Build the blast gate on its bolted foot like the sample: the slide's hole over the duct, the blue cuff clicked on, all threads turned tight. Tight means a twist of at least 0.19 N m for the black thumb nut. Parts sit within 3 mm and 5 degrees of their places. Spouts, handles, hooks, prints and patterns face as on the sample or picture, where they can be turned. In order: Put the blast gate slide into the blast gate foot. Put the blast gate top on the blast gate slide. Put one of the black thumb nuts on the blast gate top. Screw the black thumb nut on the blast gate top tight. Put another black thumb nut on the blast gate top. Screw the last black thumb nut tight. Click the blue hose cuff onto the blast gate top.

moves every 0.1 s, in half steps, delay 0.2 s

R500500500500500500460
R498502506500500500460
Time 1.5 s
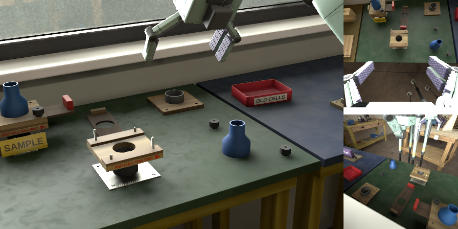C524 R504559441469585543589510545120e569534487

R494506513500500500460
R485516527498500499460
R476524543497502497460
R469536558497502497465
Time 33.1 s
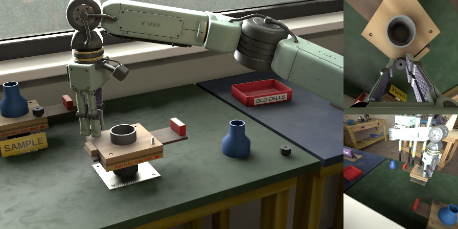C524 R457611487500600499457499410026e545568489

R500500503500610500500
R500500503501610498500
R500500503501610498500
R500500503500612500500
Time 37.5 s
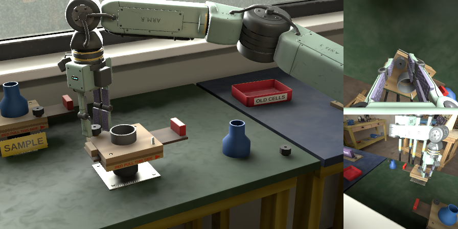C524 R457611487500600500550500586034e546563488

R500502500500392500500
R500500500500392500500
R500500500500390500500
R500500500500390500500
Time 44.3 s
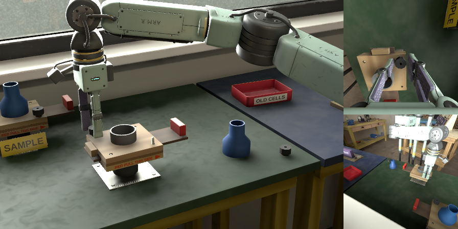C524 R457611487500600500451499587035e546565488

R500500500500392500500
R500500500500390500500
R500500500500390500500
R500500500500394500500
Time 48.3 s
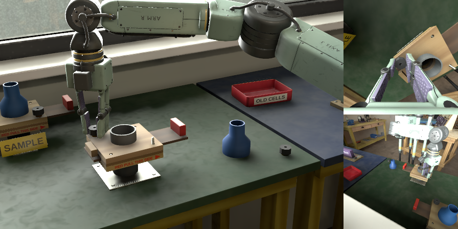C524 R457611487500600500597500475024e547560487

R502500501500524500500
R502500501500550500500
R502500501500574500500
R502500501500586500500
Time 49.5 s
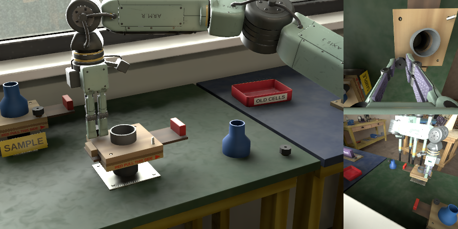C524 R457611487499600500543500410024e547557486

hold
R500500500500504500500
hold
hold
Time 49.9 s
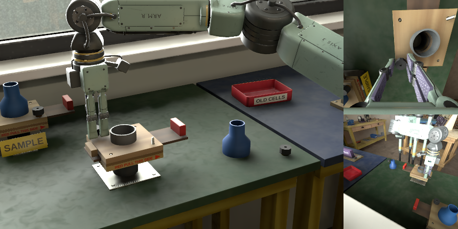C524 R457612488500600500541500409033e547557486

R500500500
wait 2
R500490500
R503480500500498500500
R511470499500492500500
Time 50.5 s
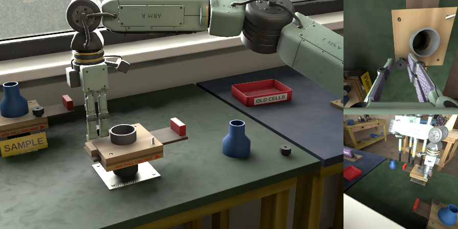C524 R457611487500600500540500409035e547557486

R527464502500484500500
R553470506500470500500
R577482509500456500509e573482550
R596490509498442499500e588500563
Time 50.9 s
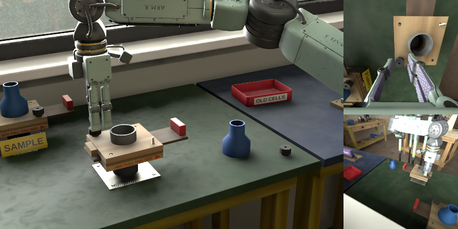C524 R460605487499600500546500411035e550554487

R608494509498430499500e597512565
R613496510498424499500e602512557
R614500512500418497500e604512548
R614504512500414497500e602516541
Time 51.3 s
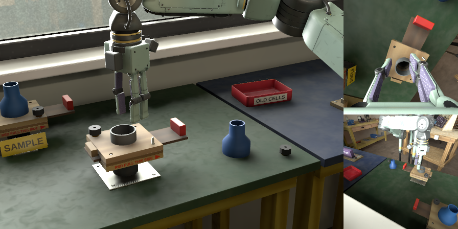C524 R479603489499600500578501438044e569552500

R613506510498414499500e602524535
R611508509498414499500
R610510511500414497500e602520517
R610514511500414497500
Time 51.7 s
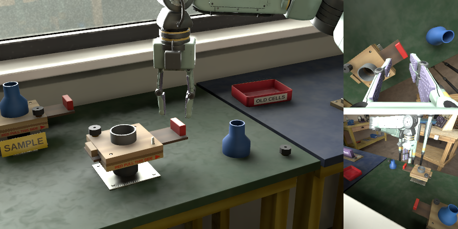C524 R507603492499600500600501504044e598557510

R608516509497414497500
R608520509497414497500e603534500
R611524512500414497500e615512483
R608528509498420499500e617506472
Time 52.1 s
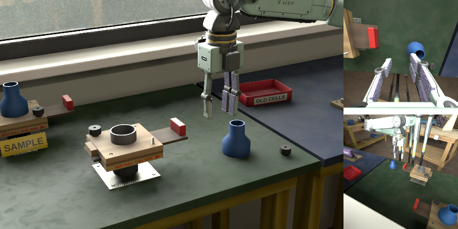C524 R528605494499600500582500557044e615562512

R604534508498426499500e612512465
R588542508498436499500e592532471
R574546506498446499500e572552478
R553546503500456497500
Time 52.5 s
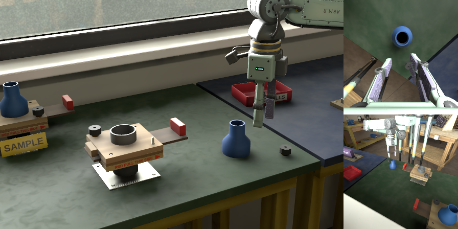C524 R552612496499600500535500594044e640566506

R531542503501468498500
R516532503500480500500
R507522501500488500500
R501510498
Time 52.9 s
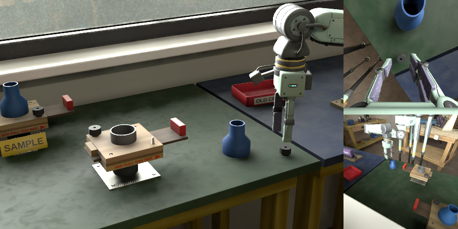C524 R564622497500600500501500600044e653576503

hold
hold
R499512502
R499526502
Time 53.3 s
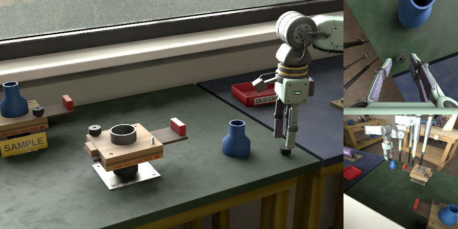C524 R565625497500600500496500600044e654578502

R499530502
R500524500500502500471
R500514500
R500506500500500500500
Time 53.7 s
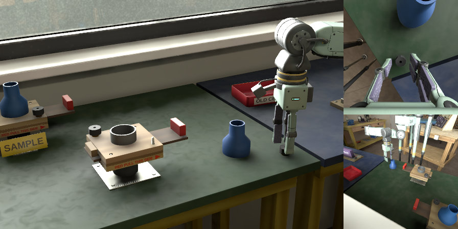C524 R564629497500600500496500600044e654580502

hold
hold
hold
hold
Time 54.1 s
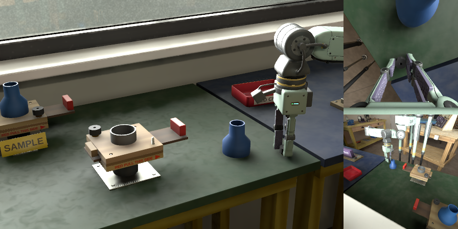C524 R565631497500600500496500600025e654581502

hold
R500490500
R500478500500496500500
R494464500500484500500
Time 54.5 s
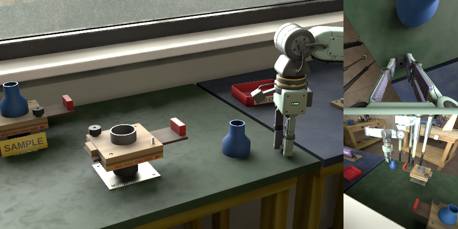C524 R565631497500600500496500600025e654581502

R487454497500468500500e483462504
R470446492500452500500e468444509
R454442486500438500500
R438448483500426500500e431454522
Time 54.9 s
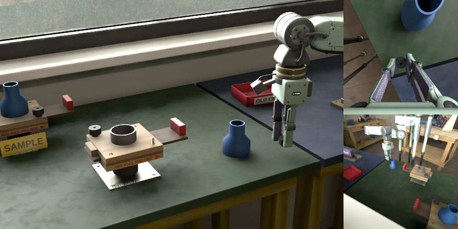C524 R563624497500600500484500599024e652576503

R425454480500414500500e418456524
R419460477500410500500e410476528
R419466477499410502500e408492526
R423474478499412502500e417478513
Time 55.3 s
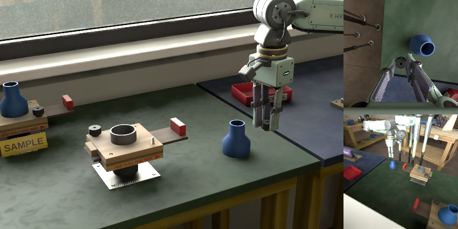C524 R550612493500600500434500575024e638566508

R422478477500410503500e413482509
R422482477502412501500e413502512
R419484477500410500500e407502507
R417486476500408500500e413484496
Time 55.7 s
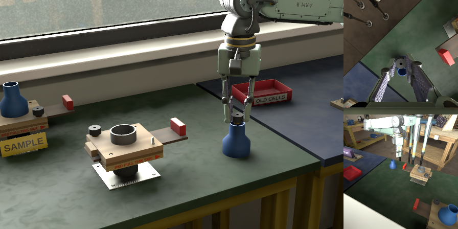C524 R533605488500600500401500517024e618562512

R417488476500408503500e414490492
R415490476500412503500e412508492
R413494475499414502500e407514488
R417498476502422501500e418496479
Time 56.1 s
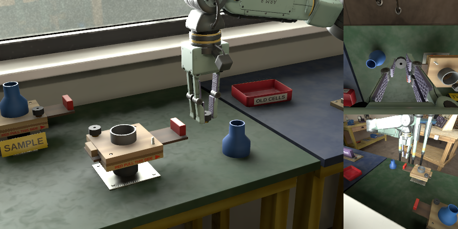C524 R514602483500600500414500449024e598561511

R423502478502432501500e432486475
R438506483500446503500e446494480
R451512486500458503500
R471518494502474501500
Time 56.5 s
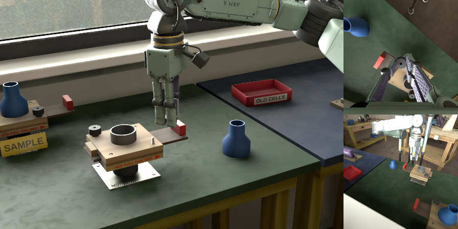C524 R496602478501600500457500410024e578561507

R487518497500488500500
R497510500499496502500
R500502500
hold
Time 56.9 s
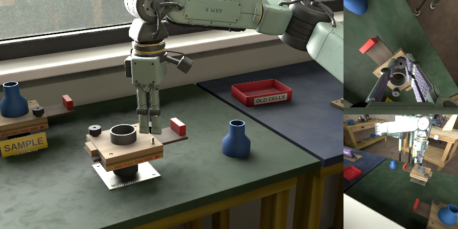C524 R489605476500600500478500402024e572563505

hold
R502504501
R502510501
R500514500
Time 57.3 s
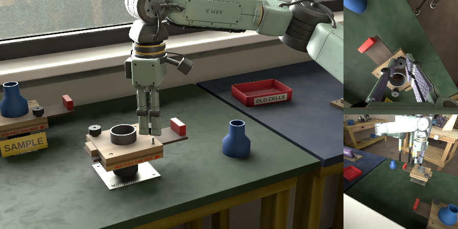C524 R488605476500600499479499402024e572563505

R500514500
R500514500
R500514500
R500512500
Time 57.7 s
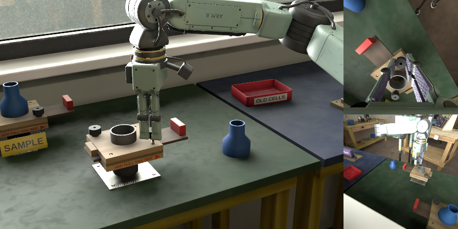C524 R489608476500600500479499402024e572564506

R500508500500502500500
R501504498501510498500
R501502498498526499500
R500502500498558499500
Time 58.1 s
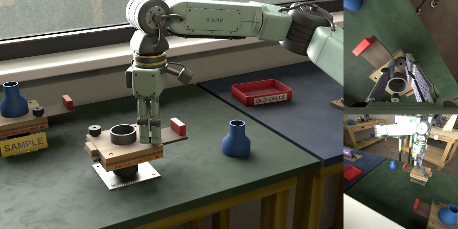C524 R488610476499600500477500403024e572566506

R502502501501588498500
R502502501500600500500
R500502500498600499500
R500502500498602499500
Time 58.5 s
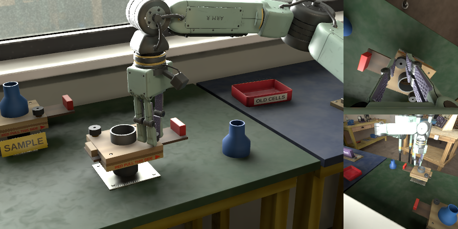C524 R489610476499600500433500426024e573563506

R500502500500602500500
R502502501500602500500
R500502500500602500500e503488497
R500502500498602499500e498500499
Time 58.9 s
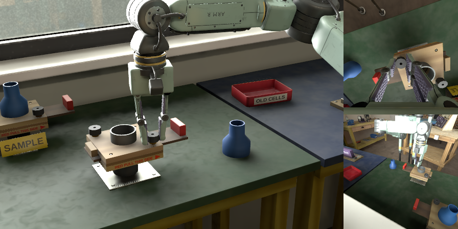C524 R489610476499600500400499493024e574558504

R500502500498604499500
R500502500501602498500e499506502
R502502501501604498500
R502502501498604499500e500498500
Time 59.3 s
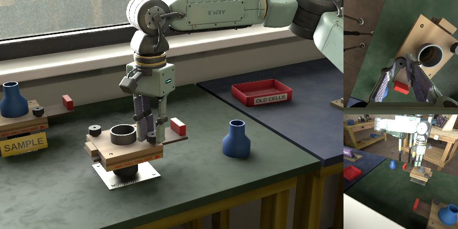C524 R489610476500600500424500565024e575555503

R502502501498602499500e497510503
R502502501498600499500
R502502501498604499500e500494497
R502502501498604499500e497508503
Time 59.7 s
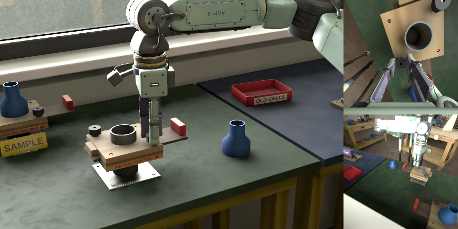C524 R489610475500600500491500600024e574557504

R502502501498604499500
R502502501498602499500e499504502
R502502501498600499500e497512503
R502502501498602499500
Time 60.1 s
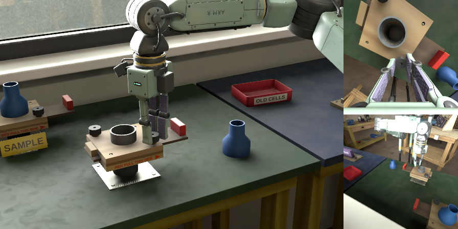C524 R488610475500600500564500577024e574555503

R502502501498604499500e500500500
R502502501500602500500e497508503
R502502501500602500500
R502502501498604499500e500506503
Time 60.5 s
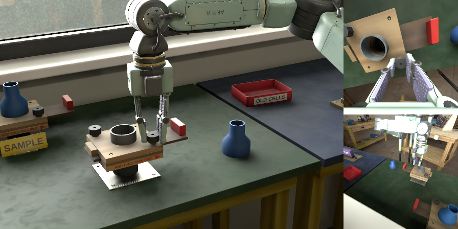C524 R488610475500600500599500510024e574556503

R502502501500600500500e499510504
R502502501500576500500
R502502501500552500500
R502502501500526500500
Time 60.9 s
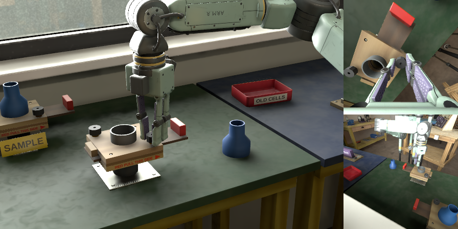C524 R488610476500600500580500440024e574556504

hold
hold
R503502500500488500510
R502502501500470500500
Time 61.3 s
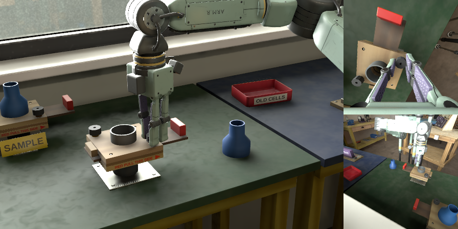C524 R488611476500600500569500427024e574555503

R502502501500436500500
R500500500500408500500
R498500499500392500500
R500500500500390500500
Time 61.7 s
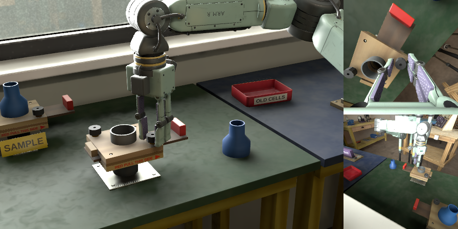C524 R489611476500600500589500455035e574557504

R500500500500392500500e492530506
R500500500500392500500
R498500499500392500500
R500500500500390500500
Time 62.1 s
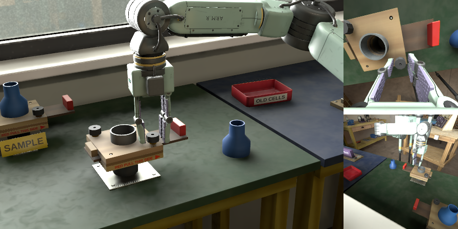C524 R489611476500600500594500535035e573562506

R500500500500392500500
R500500500500390500500e503496500
R500500500500390500500
R500500500500392500500
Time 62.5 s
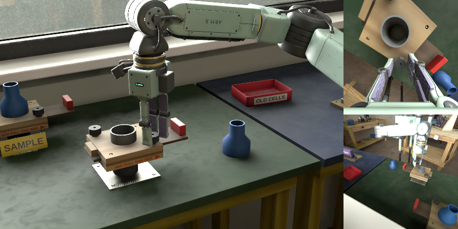C524 R489611476500600500537500593035e572567506

R500502500499390502500e502500501
R500500500500392500500e504488498
R500498500500392500500
R501500498500392500500
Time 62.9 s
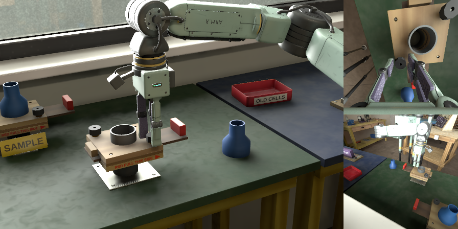C524 R489611476500600500456500590035e572567506

R500502500500390500500e503494500
R500500500500392500500
R500498500500392500500
R500502500500390500500e499508502
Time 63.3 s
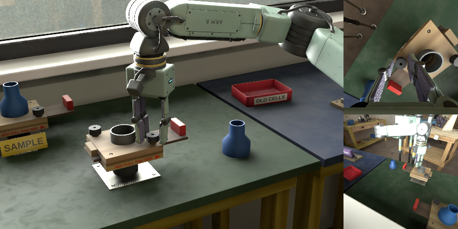C524 R489611476500600500402500519035e572566506

R500502500500390500500e503484497
R500500500500392500500
R500498500500390500500
R500500500500390500500e500500500
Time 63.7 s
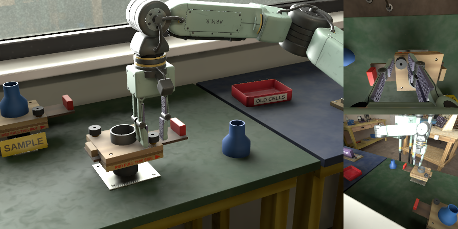C524 R489611476500600500414500450035e572566506

R500500500500390500500e501490498
R500500500500394500500
R500500500500418500500
R500500500500450500481
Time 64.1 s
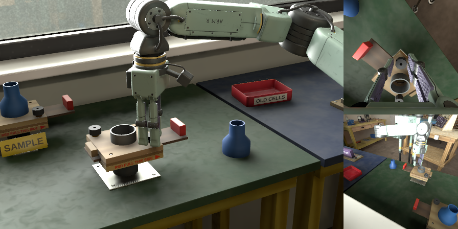C524 R489611476500600500479500402035e572566506

R500500500500484500500
R500500500500518500500
R500500500500560500500
R500500500500594500500
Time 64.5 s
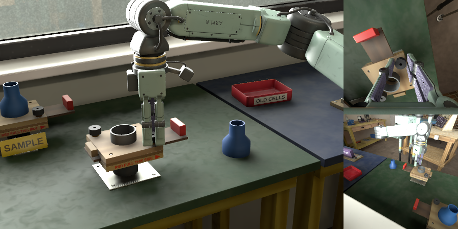C524 R489611476500600500507500400027e572568507

R500500500500608500500
R500500500500610500500
R500500500500610500500
R500500500500610500500
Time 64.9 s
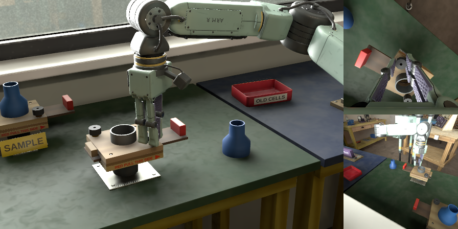C524 R489611476500600500442500418024e573565506

R500500500500610500500
R499500502500612500500e505466488
R499500502498612499500e501474490
R499500502500610500500e500500500
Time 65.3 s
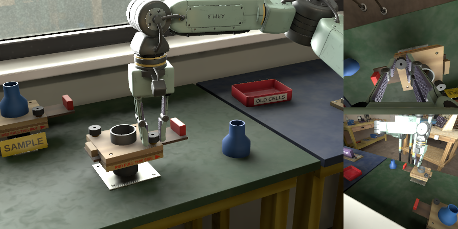C524 R489611476499600500401499488024e574560505

R500500503500608500500
R500500503498610499500e500500500
R500500503500610500500e496508502
R500500503500610500500
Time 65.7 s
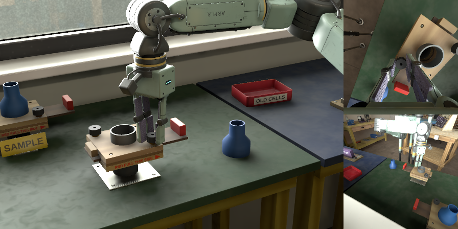C524 R489611475499600500425500566024e574556504

R500500503498608499500e497502500
R500500503498608499500e499504502
R500500503498608499500e501496498
R502500501498608499500e499504502
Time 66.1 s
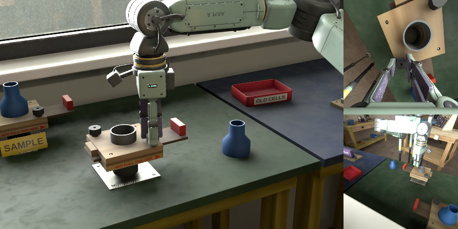C524 R488611475500600500498500600024e574557504

R503500503498610499500
R503500503498610499500e502502501
R503500503498610499500e500510503
R502500501498608499500
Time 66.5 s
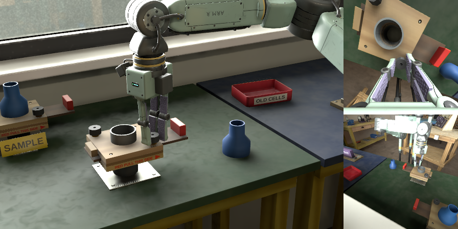C524 R488611476500600500573500569024e574556504

R503500500500610500500e500504503
R503500500500612500500
R503500500500608500500e505488497
R503500500500604500500
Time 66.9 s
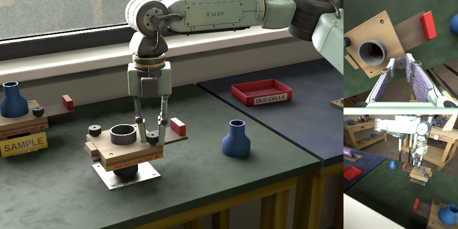C524 R488611476500600500600500492024e574556504

R503500500500582500500
R503500500500554500500
R503500500500526500500
hold
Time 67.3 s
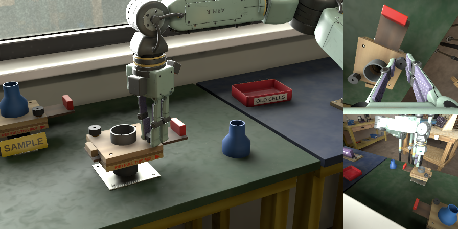C524 R488611476500600500573500431024e575553502

hold
R501500498500488500510
R501500498500472500500
R500500500500438500500
